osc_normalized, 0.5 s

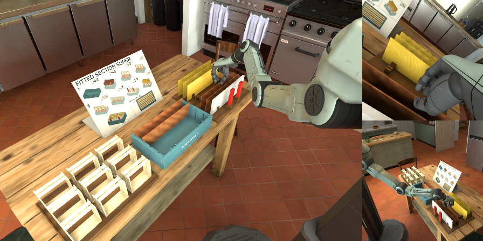R 814 -137 122, 1 0 -100, 86 52 1, 14, tips 20 40 149, 31 72 150, 8 73 150, -13 48 80. Base. Camera -170 447 871, 68 -25 -69, -32 -95 2

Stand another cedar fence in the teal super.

[0.009, 0.004, -0.135, 0.000, 0.000, 0.000, 0.75, 0.000, 0.000, 0.000, 0.000, 0.000, 0.000, 0.000, 0.000, 0.000, 0.000, 0.000, 0.000, 0.000, 0.000, 0.000]
